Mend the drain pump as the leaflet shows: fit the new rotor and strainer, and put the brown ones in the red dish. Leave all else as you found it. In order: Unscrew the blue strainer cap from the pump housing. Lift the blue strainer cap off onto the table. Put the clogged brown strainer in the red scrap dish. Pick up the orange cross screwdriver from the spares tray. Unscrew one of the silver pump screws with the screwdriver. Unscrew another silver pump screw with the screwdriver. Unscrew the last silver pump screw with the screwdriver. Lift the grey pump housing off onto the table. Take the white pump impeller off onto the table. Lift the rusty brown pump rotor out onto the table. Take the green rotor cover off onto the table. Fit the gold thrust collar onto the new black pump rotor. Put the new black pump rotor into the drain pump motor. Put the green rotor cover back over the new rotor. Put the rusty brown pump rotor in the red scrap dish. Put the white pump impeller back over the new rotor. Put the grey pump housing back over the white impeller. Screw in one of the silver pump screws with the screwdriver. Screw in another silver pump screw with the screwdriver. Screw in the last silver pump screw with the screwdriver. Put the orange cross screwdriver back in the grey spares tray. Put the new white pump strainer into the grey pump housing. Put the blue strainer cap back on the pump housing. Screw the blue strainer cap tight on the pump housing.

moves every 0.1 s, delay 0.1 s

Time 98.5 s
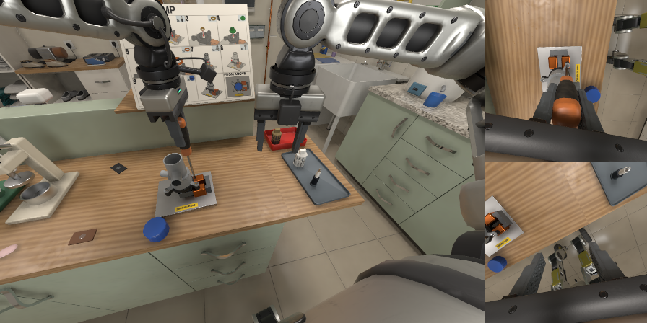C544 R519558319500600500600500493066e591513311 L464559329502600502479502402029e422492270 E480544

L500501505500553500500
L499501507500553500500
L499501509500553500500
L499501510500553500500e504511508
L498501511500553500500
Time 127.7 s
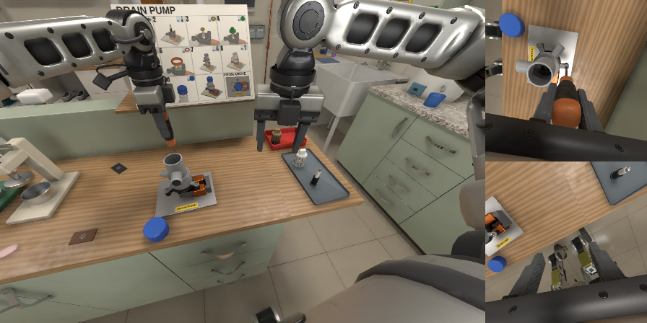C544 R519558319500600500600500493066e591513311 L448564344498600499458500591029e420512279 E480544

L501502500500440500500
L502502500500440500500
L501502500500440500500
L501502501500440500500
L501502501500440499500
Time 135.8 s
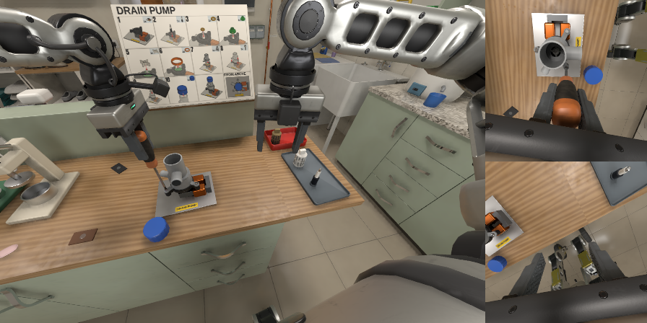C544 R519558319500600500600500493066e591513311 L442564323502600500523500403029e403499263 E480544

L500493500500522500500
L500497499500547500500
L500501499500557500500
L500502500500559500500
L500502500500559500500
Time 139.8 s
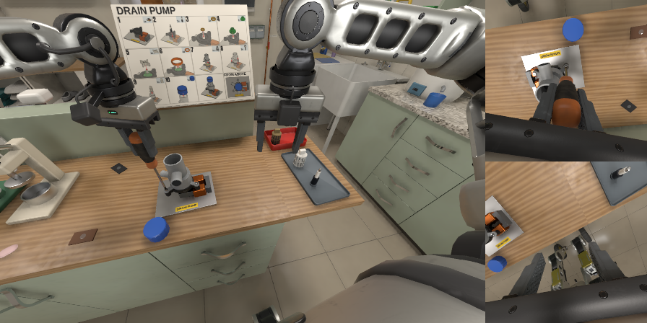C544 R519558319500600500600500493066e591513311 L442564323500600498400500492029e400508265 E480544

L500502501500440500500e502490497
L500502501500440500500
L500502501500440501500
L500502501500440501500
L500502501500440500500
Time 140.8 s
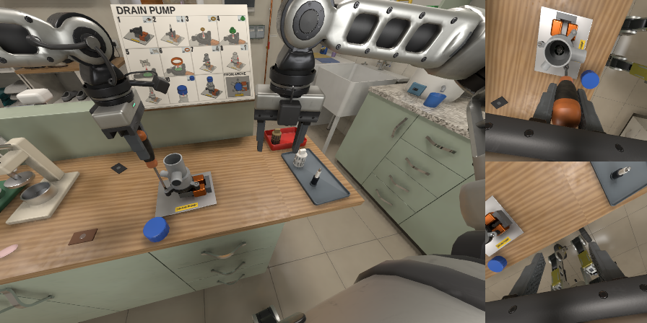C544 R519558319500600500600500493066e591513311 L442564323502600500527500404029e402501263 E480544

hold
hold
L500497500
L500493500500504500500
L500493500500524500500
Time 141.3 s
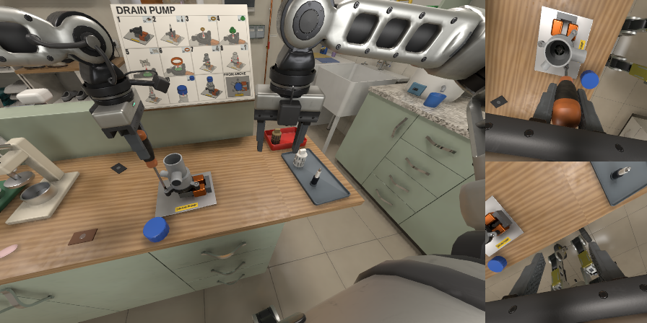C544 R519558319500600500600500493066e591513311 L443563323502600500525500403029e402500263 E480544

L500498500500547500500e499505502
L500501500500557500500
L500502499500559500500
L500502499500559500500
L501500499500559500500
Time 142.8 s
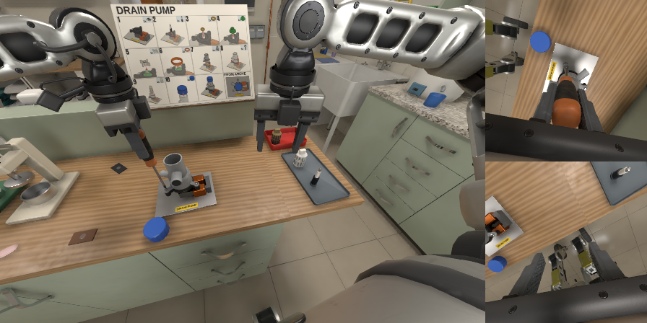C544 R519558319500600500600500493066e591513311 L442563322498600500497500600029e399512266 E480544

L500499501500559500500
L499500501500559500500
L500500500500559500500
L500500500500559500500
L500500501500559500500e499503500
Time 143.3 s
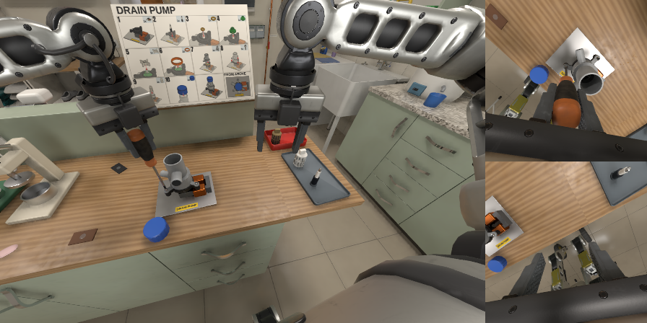C544 R519558319500600500600500493066e591513311 L442563323499600502583500556029e398516266 E480544

L500501501499555500500
L500504500500534500500
L500507500500508500500
L500504500500477500500
L500503500500453500500
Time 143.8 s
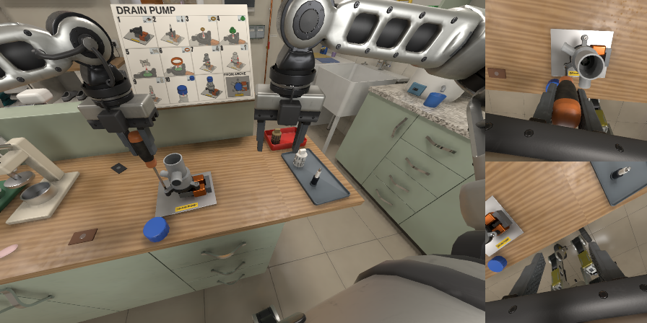C544 R519558319500600500600500493066e591513311 L442564323499600502598500522029e398517266 E480544

L500503499500442500500
L500502499500440500500e502493500
L500502499500440500500
L500502500500440500500
L500502500500440500500
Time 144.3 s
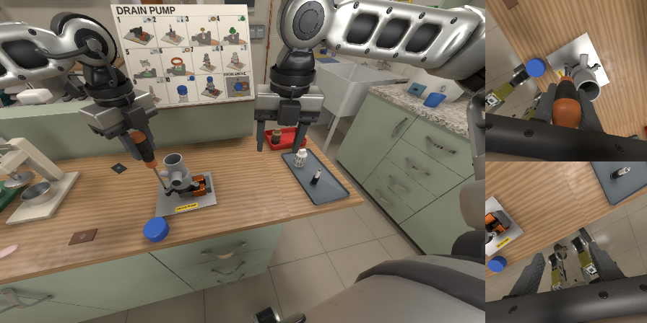C544 R519558319500600500600500493066e591513311 L442564323498600500524500597029e399514266 E480544

L501502500500440500500
L501502500500440500500
L501502500500440500500e501493498
L501502500501440500500
L501502500501441500500
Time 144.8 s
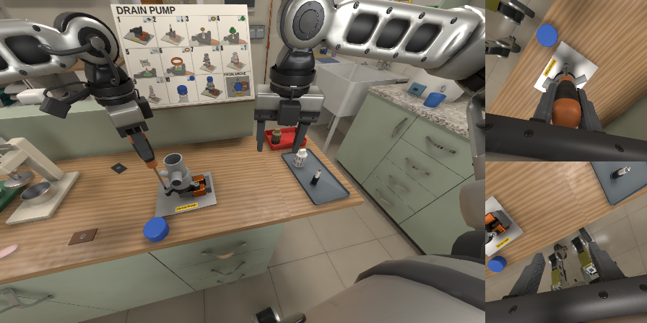C544 R519558319500600500600500493066e591513311 L442564322499600498417500555029e400511266 E480544

L501502501500441500500
L500502501500440500500
L500502501500440500500e501491497
L500502501501440500500
L500502501500440500500
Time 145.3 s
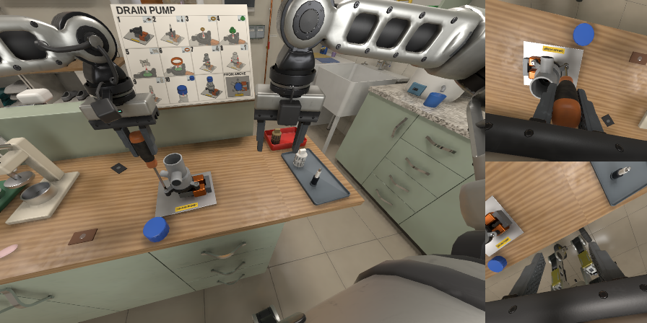C544 R519558319500600500600500493066e591513311 L442564323501600498409500459029e400507265 E480544

L500502501500440500500
L500502501500440501500
L500502501500440501500
L499502501500440500500
L499501501500444500500e503489497
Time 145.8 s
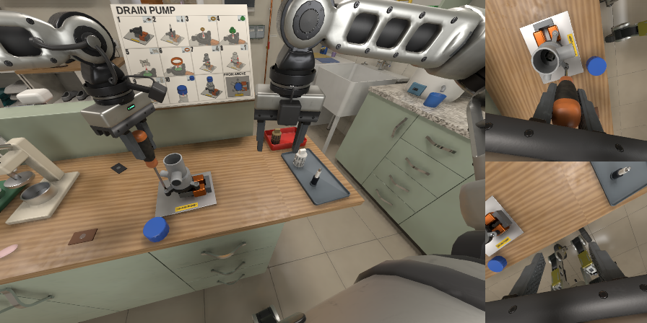C544 R519558319500600500600500493066e591513311 L442564323503600500507500400029e401503263 E480544

L499497500500465500500
L500493500500492501500
L501493500500523501500
L501497500500547500500
L500501499500557500500
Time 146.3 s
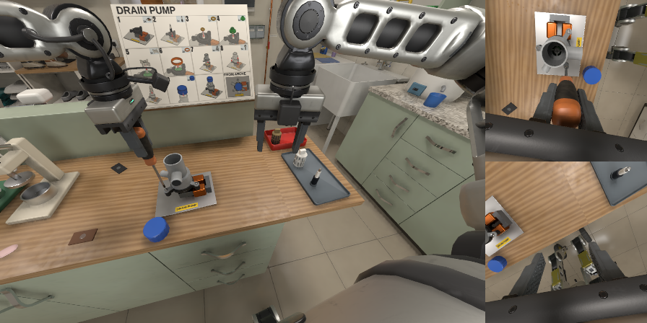C544 R519558319500600500600500493066e591513311 L443562323502600500491500400029e401502263 E480544

L500502500500558500500
L500502500500559500500
L500501499500559500500
L500500499500559500500e499505501
L500499499500559500500
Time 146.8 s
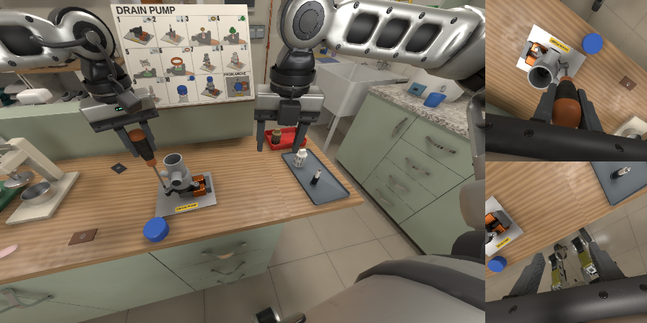C544 R519558319500600500600500493066e591513311 L443563322501600498407500464029e400507265 E480544

L500499500500559500500
L499500499500559500500
L499500500500559500500
L499500500500559500500
L499500500500559500500e499504501
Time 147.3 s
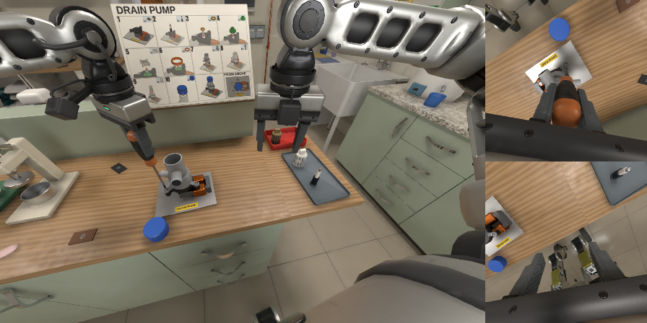C544 R519558319500600500600500493066e591513311 L442562322498600499435500576029e400511266 E480544

L499500500499559500500
L500500500499559500500
L500500501500559500500
L500500501500559500500
L499500500500559500500e498503499
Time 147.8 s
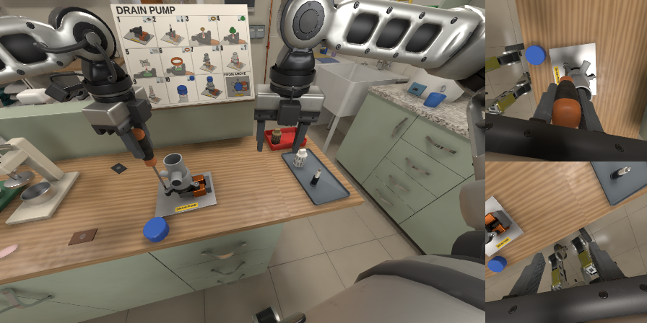C544 R519558319500600500600500493066e591513311 L442563323498600501540500592029e399514266 E480544

L500500500500559500500
L500499501500559500500
L500500501500559500500
L500501500500555500500
L501504500500534500500
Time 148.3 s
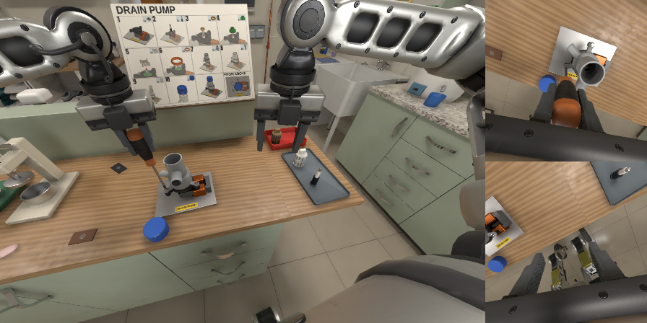C544 R519558319500600500600500493066e591513311 L442563323500600502598500518029e398517266 E480544

L500507500500512500500
L500505500
hold
hold
L500503500499475500500e501496500
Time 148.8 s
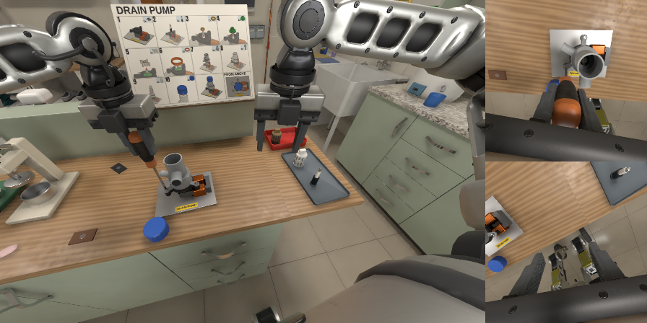C544 R519558319500600500600500493066e591513311 L442564323500600503600500507029e397518266 E480544

L500502500499450500500
L500502499500441500500
L500502499500440500500
L500502499500440500500
L500502499500440500500e502494500
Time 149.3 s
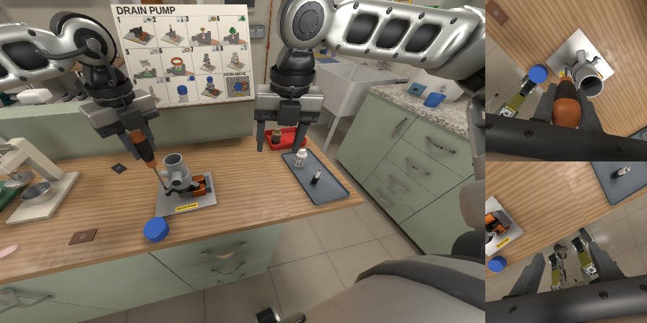C544 R519558319500600500600500493066e591513311 L442564323498600501536500593029e398516266 E480544

L500502499500440500500
L501502500500439500500
L501502500500439500500
L501502500500440500500
L501502500500440500500e501493498
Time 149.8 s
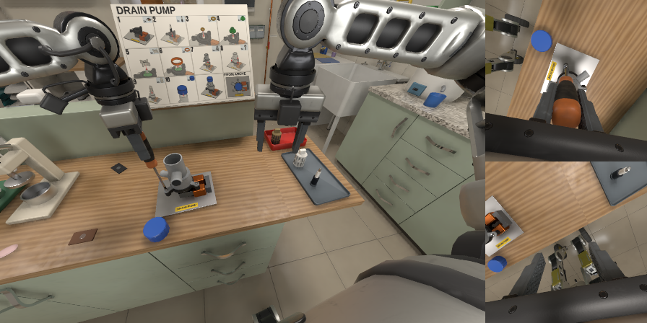C544 R519558319500600500600500493066e591513311 L442564322498600498440500580029e399513266 E480544

L501502500501440500500
L501502500501440500500
L500502501500440500500
L500502502500439500500
L500502501501439500500
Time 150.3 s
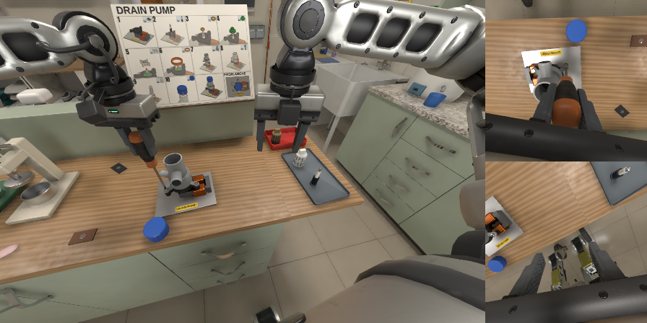C544 R519558319500600500600500493066e591513311 L442564323500600497402500481029e400510266 E480544

L500502501501440500500e500491497
L500502501501440500500
L500502502500440500500
L500502502500440500500
L499502501500440501500
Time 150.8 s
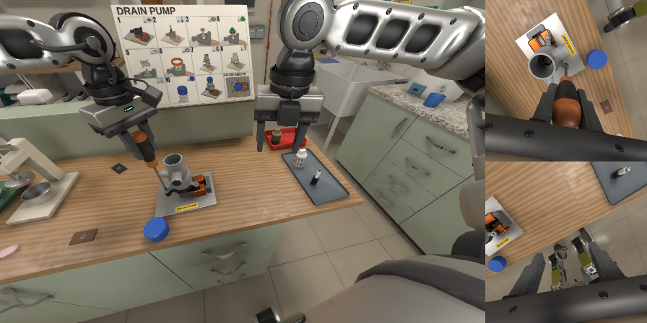C544 R519558319500600500600500493066e591513311 L443564323502600499474500403029e400506264 E480544

L499501501500444501500e503489496
L499497501500465500500
L499493500500491500500
L500493500500522501500
L501497499500547500500
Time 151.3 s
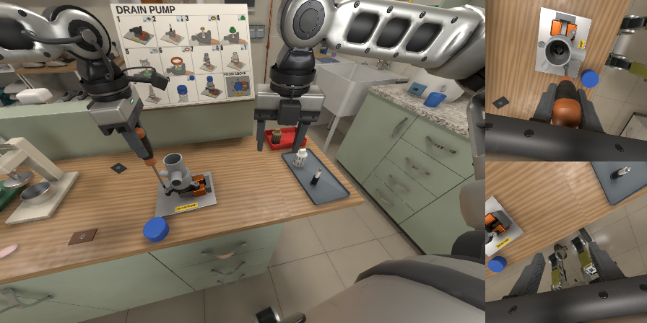C544 R519558319500600500600500493066e591513311 L442562323502600500512500401029e401502263 E480544

L501501499500557500500
L500502500500558500500
L500502500500559500500
L500501499500559500500
L500500499500559500500e499504501
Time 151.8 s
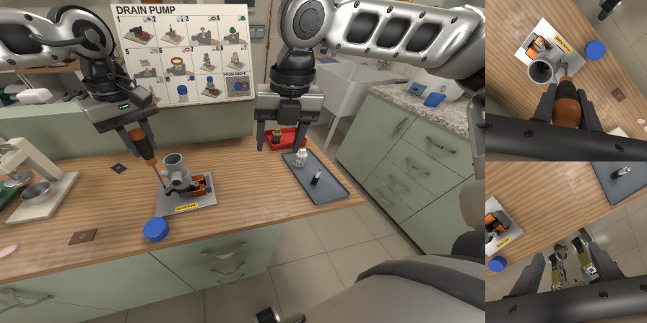C544 R519558319500600500600500493066e591513311 L443562323501600498417500444029e400508265 E480544

L500500499500559500500
L500499500500559500500
L499500500500559499500
L499500500500559500500
L499500499500559500500
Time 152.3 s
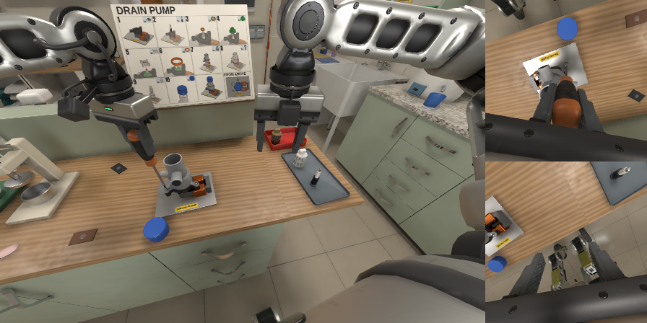C544 R519558319500600500600500493066e591513311 L442562322498600499420500560029e400511266 E480544

L500500500500559500500
L499500500500559500500e499503500
L499500500500559500500
L500499500500559500500
L500500501499559500500
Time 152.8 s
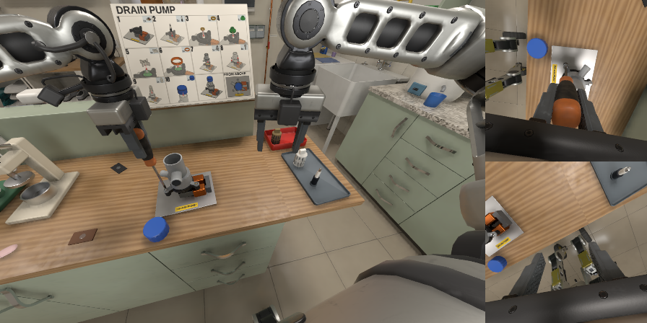C544 R519558319500600500600500493066e591513311 L442562322498600500507500600029e399514266 E480544

L500500501499559500500
L500500501500559500500
L500500500500559500500e498502499
L500500500500559500500
L500500501500555500500
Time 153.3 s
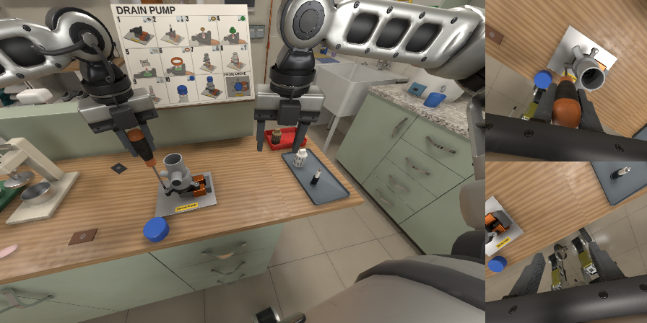C544 R519558319500600500600500493066e591513311 L442563323499600502596500527029e398517266 E480544

L500504501500535500500
L500507500500508500500
L500504500500477500500
L500503499500453500500
L500502499500442500500
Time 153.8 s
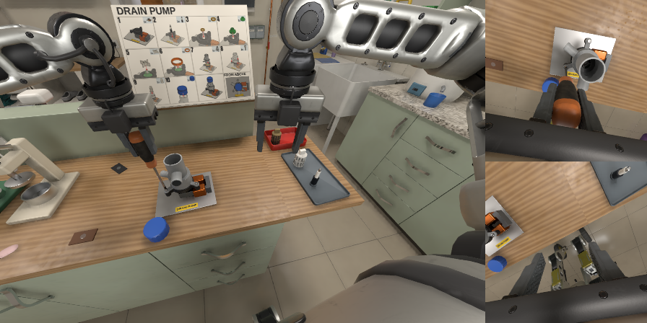C544 R519558319500600500600500493066e591513311 L442564323499600502591500542029e398518266 E480544

L500502499500440500500e502493500
L500502499500440500500
L500502500500440500500
L500502500500440500500
L500502500500440500500
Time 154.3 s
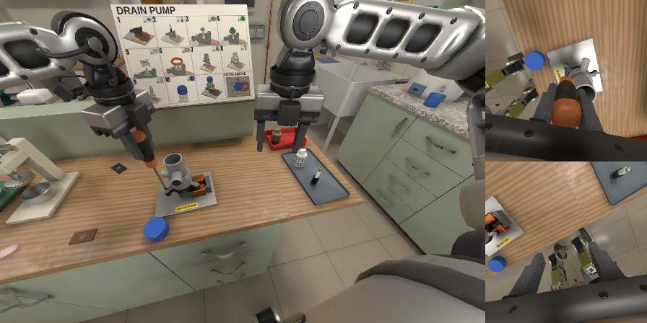C544 R519558319500600500600500493066e591513311 L442564323497600500502500600029e399515266 E480544

L501502499500440500500
L501502500500440500500e502492499
L501502500500440500500
L501502500501440500500
L501502500501440500500
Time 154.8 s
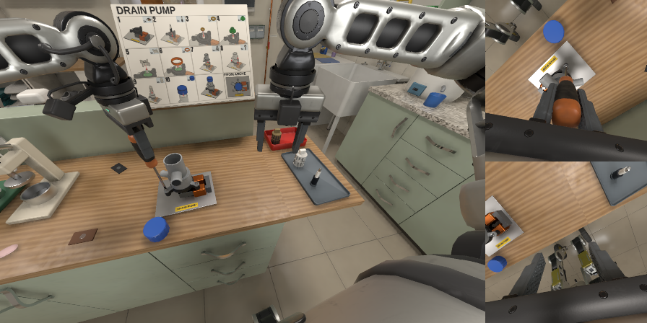C544 R519558319500600500600500493066e591513311 L442564322499600498411500546029e400512266 E480544

L500502501500440500500
L500502501500440500500
L500502501501440500500
L500502501501440500500e500492497
L500502502500440500500
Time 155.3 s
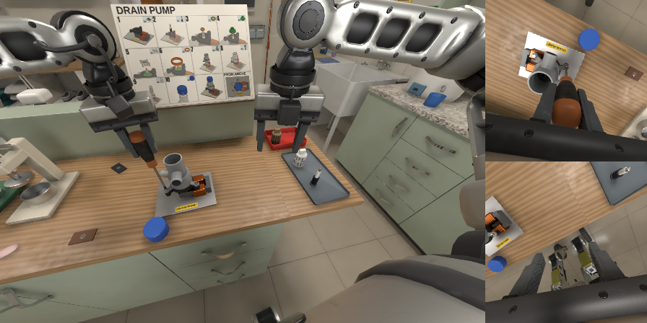C544 R519558319500600500600500493066e591513311 L443564323502600498420500440029e400509265 E480544

L500502502500440500500
L500502501500440501500
L499502501501440501500
L499502501501444500500
L499502501500464500500
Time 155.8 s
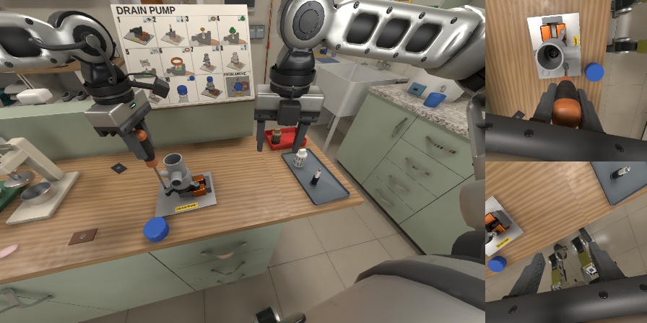C544 R519558319500600500600500493066e591513311 L442564323502600500516500401029e400505264 E480544

hold
hold
L499502500
L499501500
L499497500
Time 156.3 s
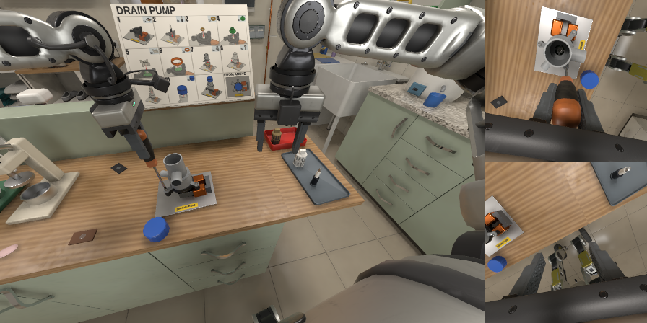C544 R519558319500600500600500493066e591513311 L442564323502600500527500404029e401504264 E480544

L500493500500503500500e502493498
L500493500500524501500
L501497499500547500500
L501501499500557500500
L499503500500559500500
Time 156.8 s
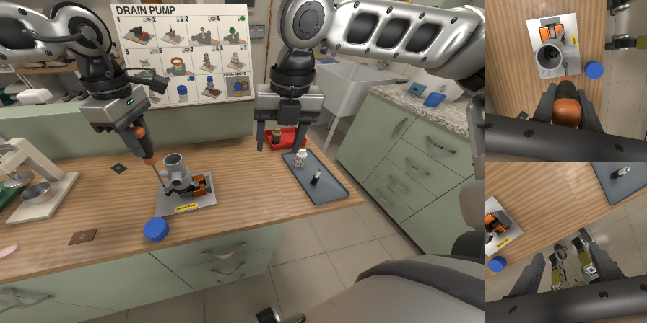C544 R519558319500600500600500493066e591513311 L443562323502600499470500405029e401505264 E480544

L500502500500559500500
L500500499500559500500
L500500499500559500500
L500500499500559500500
L500500499500559500500e499505501
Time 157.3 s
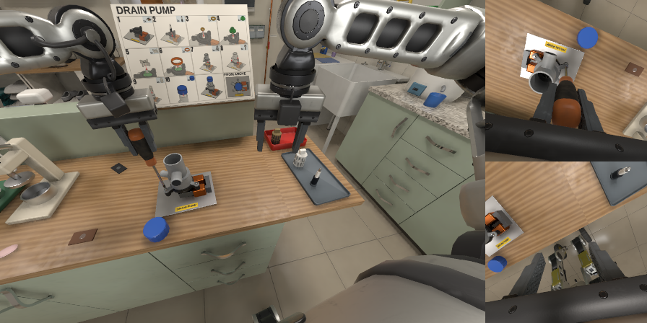C544 R519558319500600500600500493066e591513311 L443562322500600498401500486029e400510266 E480544

L499499500500559500500
L499500500500559500500
L499500500500559500500
L499500500499559500500
L500500500499559500500e499501499
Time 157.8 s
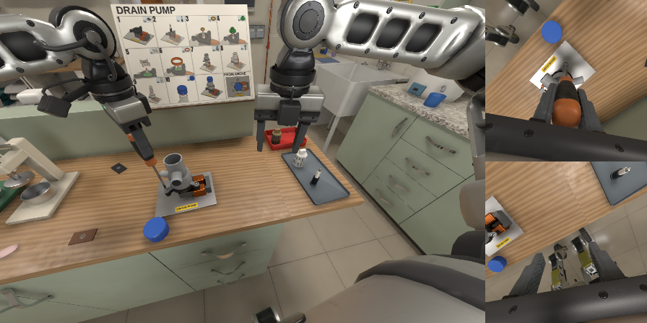C544 R519558319500600500600500493066e591513311 L442562322498600499444500583029e399513266 E480544

L500500500500559500500
L499499500500559500500
L499500500500559500500
L500500501500559500500
L501500501499559500500
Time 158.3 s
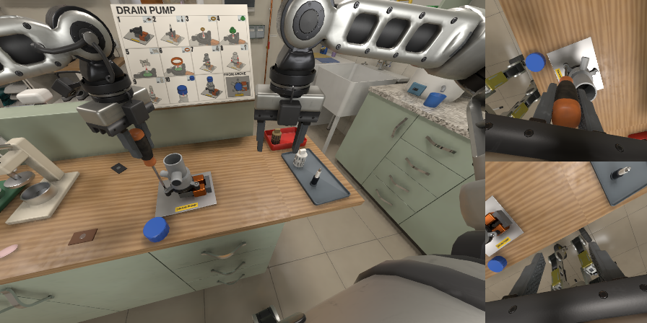C544 R519558319500600500600500493066e591513311 L442562323498600501559500581029e398516266 E480544

L500500501499559500500
L500500501500559500500
L500501500500555500500
L500504500500534500500
L500506500500508500500
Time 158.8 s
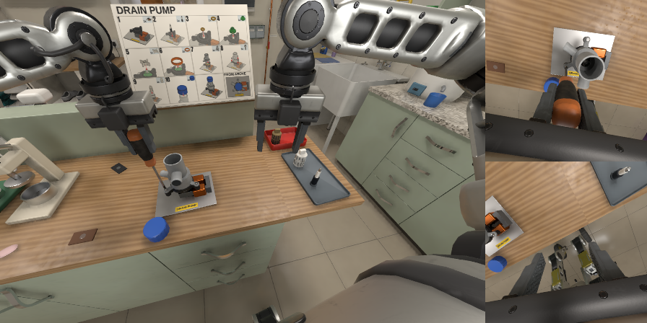C544 R519558319500600500600500493066e591513311 L442563323500600502600500508029e398519266 E480544

L500505500500477500500e500496499
L500503499500453500500
L500502499500443500500
L500502499499441500500
L500502500499440500500
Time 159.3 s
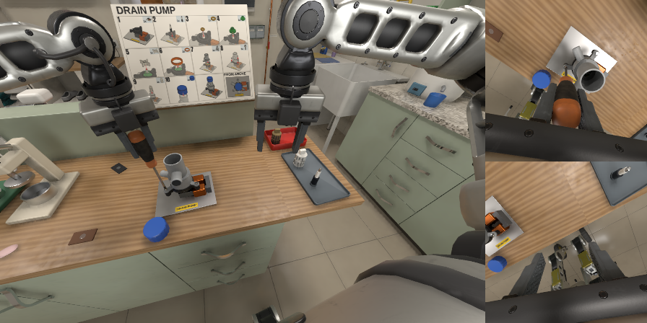C544 R519558319500600500600500493066e591513311 L442564323498600502564500577029e398517266 E480544

L500502499500440500500
L500502499500440500500
L501502499500440500500e501494499
L501502500500440500500
L501502500500440500500
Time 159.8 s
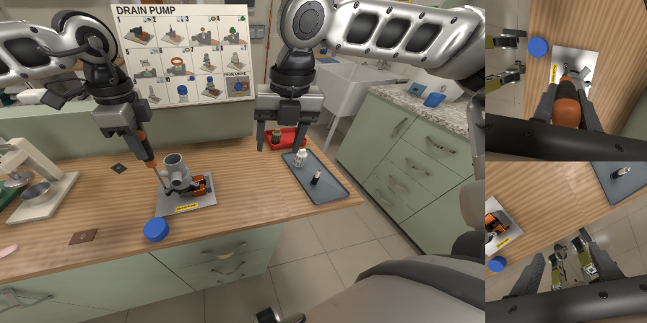C544 R519558319500600500600500493066e591513311 L442564322498600499449500586029e399514266 E480544

L501502500500440500500
L501502500500440500500
L501502500500440500500
L500502501500441500500e501492498
L500502501500441500500
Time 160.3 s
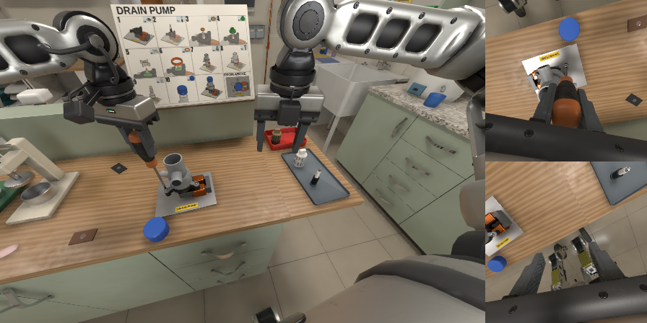C544 R519558319500600500600500493066e591513311 L442564323500600497400500492029e400511266 E480544

L500502501501440500500
L500502501501440500500
L500502501500440500500
L500502502500440500500
L500502501500440500500
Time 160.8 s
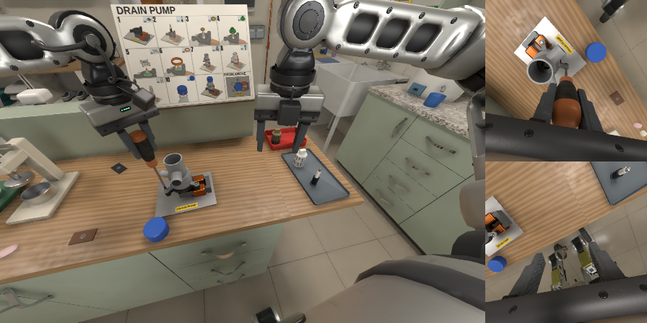C544 R519558319500600500600500493066e591513311 L443564323502600499464500407029e400508265 E480544

L499502501500440500500
L499502501500445500500e502490497
L499501501500469501500
L500500500500494501500
L499497500500503500500
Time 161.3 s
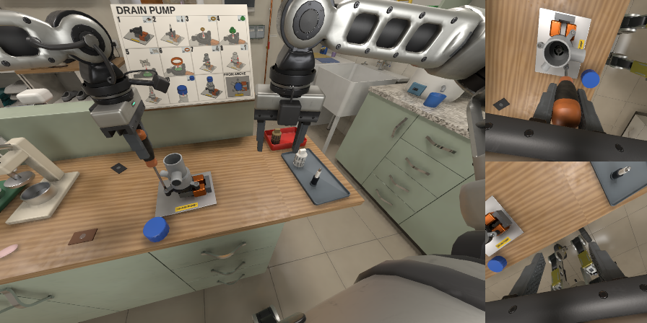C544 R519558319500600500600500493066e591513311 L442563323502600500522500402029e400505263 E480544

L499495500
L500491500
L500490500
hold
L500498500
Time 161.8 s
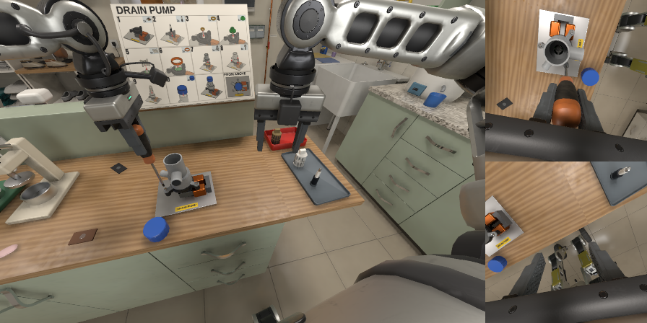C544 R519558319500600500600500493066e591513311 L442560323502600501521500402029e400503263 E480544

hold
hold
L495494495
L490488488500501500500
L487484475500504500500
L487484464500507500500
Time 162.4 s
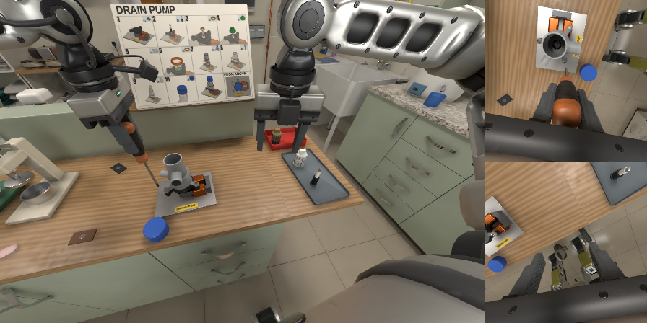C544 R519558319500600500600500493066e591513311 L439556317502600501518500402029e396502258 E480544

L490488457500510500500
L494493453499513500500
L495496452499514500500
R498500500 L495496452499514500500
R490501502500498500500 L496496451499514500500
